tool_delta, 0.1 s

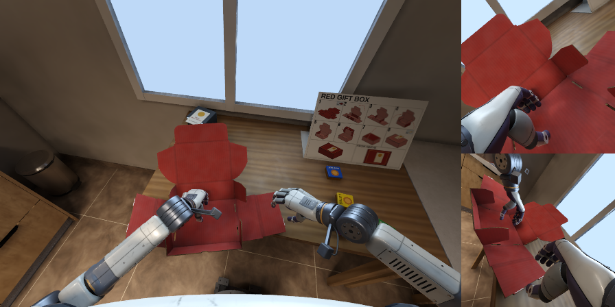R 173 606 260, -22 95 20, -71 -30 64, 51, tips 15 14 125, 21 80 125, 4 80 125, -13 80 122, -28 82 110. L -103 673 291, 8 100 -4, -9 -4 -99, 51, tips 15 -14 124, 21 -80 125, 4 -79 125, -12 -80 121, -27 -82 109. Base. Head 0 50. Camera 708, 0 77 64, 100 0 0

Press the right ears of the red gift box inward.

R500500500500500500501t500500500i500500500m500500500r500500500l500500500 L499481511500501500500t500500500i500499501m500500500l500500500 B500500500
